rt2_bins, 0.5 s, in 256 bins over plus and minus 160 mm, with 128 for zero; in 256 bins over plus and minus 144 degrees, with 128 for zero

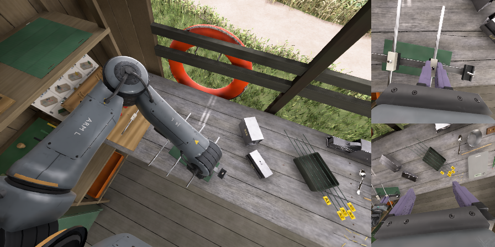R 538 -525 488, 1 1 -100, -10 -99 -1, 94. L 383 2 117, 34 -7 -94, -21 -98 0, 16. Base. Camera 217 25 798, 40 18 -90, 40 -91 0

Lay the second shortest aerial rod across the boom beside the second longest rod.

0 128 128 128 128 128 128 0 128 128 126 128 128 128 175 128 128 128
